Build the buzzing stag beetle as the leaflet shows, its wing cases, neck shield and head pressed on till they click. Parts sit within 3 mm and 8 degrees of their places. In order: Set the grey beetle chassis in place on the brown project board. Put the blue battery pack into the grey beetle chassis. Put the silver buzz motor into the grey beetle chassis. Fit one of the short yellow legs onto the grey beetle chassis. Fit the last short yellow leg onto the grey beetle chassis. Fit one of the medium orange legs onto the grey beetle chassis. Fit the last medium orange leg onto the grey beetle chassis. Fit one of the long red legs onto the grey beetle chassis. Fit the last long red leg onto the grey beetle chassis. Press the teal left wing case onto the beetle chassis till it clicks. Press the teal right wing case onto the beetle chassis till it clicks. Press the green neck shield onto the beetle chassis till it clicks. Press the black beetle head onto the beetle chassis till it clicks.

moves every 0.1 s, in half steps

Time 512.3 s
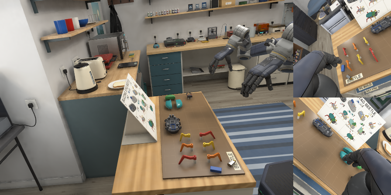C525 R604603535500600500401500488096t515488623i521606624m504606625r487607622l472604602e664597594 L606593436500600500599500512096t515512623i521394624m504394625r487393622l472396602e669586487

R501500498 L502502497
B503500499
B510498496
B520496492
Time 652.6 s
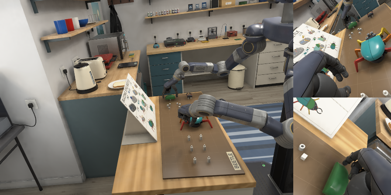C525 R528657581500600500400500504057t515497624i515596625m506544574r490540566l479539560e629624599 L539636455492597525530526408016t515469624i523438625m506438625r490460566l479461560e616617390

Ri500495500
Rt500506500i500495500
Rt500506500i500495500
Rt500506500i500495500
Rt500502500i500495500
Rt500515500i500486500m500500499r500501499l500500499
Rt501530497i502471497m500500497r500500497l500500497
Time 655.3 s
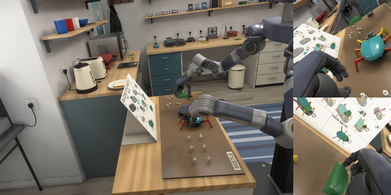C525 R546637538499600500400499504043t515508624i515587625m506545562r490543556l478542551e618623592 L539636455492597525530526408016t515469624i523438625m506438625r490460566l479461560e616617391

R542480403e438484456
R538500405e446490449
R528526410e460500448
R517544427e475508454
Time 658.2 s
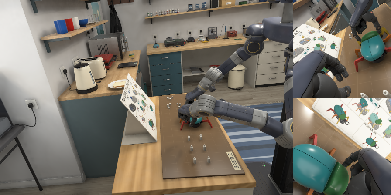C525 R554650508499600501400499505043t515508624i515587625m506545562r490543556l478542551e609627576 L539636455492597525530526408016t515469624i523438625m506438625r490460566l479461560e616617391

R502522501
R502528501
R502532501
R500532503
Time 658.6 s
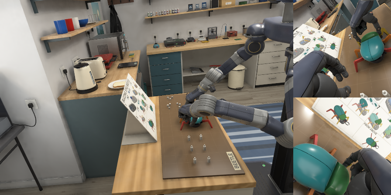C525 R554651508498600500400498505043t515508624i515587625m506545562r490543556l478542551e610628576 L539635455492597525530526408016t515469624i523438625m506438625r490460566l479461560e616617391

hold
hold
hold
R503516502t502533495i503469495
R503502502t501511500i501489500
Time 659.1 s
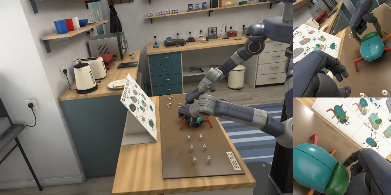C525 R554651508499600500400499505043t515508624i515587625m506545562r490543556l478542551e609628576 L539636455492597525530526408016t515469624i523438625m506438625r490460566l479461560e616617391

R502502501t500499500i500501500
R503502502t500498500i500502500
Rt500498500i500504500
R504500501t500497500i500504500e492490504
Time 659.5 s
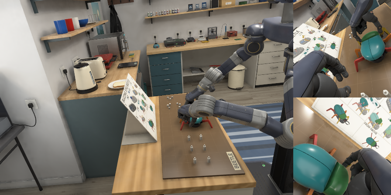C525 R554651508499600501400499505048t515504624i515589625m506545562r490543556l478542551e609628576 L539636455492597525530526408016t515469624i523438625m506438625r490460566l479461560e616617390

R502486501t500493500i500508500m500499505r500498504l500500503
R502472501t500495500i500505500m500499506l500499503
R502464501t500498500i500501500m500500506r500498507l501498506
R502462501i500498500m500500506r500500504l500499503
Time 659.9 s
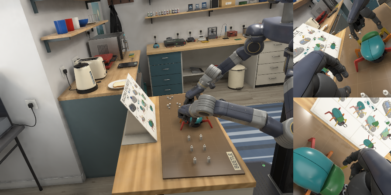C525 R554645508499600501400499505056t515498624i515595625m506544568r490541560l478540555e606625576 L539636455492597525530526408016t515469624i523438625m506438625r490460566l479461560e616617391

R503476500t500501500m500500506r500500504l500500503
Rl500500502
Rr500500502
Rr500500502
Rl500500501
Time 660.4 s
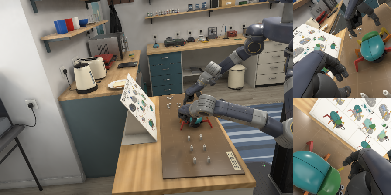C525 R554642508499600501400499505054t515499624i515594625m506544574r490541565l478540558e605624575 L539636455492597525530526408016t515469624i523438625m506438625r490460566l479461560e616617391

Rr500499501
R504502514t500509500i500492500l501499501
R505502535497500500500t500513500i500488500
R508502557494500501500t500512500i500488500e535506546
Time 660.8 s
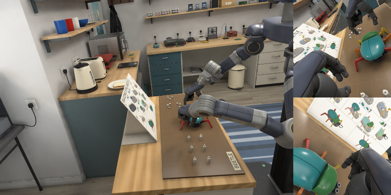C525 R555642513499600500400499505040t515509624i515584625m506544574r490540566l479539559e607625578 L539636455492597525530526408016t515469624i523438625m506438625r490460566l479461560e616617391

R510504577494500501500t500504500i500497500e552508557
R512504594494500501500t501516498i502484498m500500498r500500498l500501498e571512559
R514504604493498499500t500503500i500497500m500500501r499500500l500501500e585514557
R515504609493498499500t500504500i500495500m500500501r500501500l500500501e592512551
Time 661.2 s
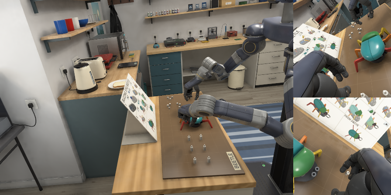C525 R557642533499600494400499504026t515519624i516575625m506544574r490540565l479540559e624628590 L539636455492597525530526408016t515469624i523438625m506438625r490460566l479461560e616617391

R515504612493500499500t499495501i499505501r500500501e592508542
R515504612493500499500e587504532
R515504612493500499500t500498500e580500525
R514506611494502501500e572498519
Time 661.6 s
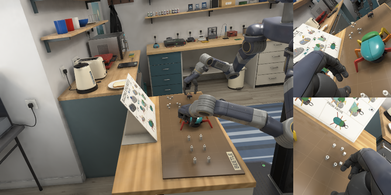C525 R560643558499599489400499504031t515515624i515578626m506544574r490540566l479539560e645631597 L539636455492597525530526408016t515469624i523438625m506438625r490460566l479461560e616617391

R515508607494500501500e561494513
R513516590496500499500e548496507
R509528566496500499500e534502499
R506534538e523506493
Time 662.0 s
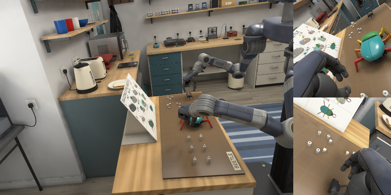C525 R562647575499599485400500504031t515515624i515578626m506544574r490540566l479539560e657631597 L539636455492597525530526408016t515469624i523438625m506438625r490460566l479461560e616617391

R503532515e512506494
R503522502
hold
hold
hold
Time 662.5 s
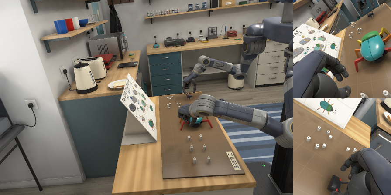C525 R562650576499599485400500504031t515515624i515578626m506544574r490540566l479539560e659633595 L539636455492597525530526408016t515469624i523438625m506438625r490460566l479461560e616617391

R502518501
R502534501499500502500
R503536500
R502528497
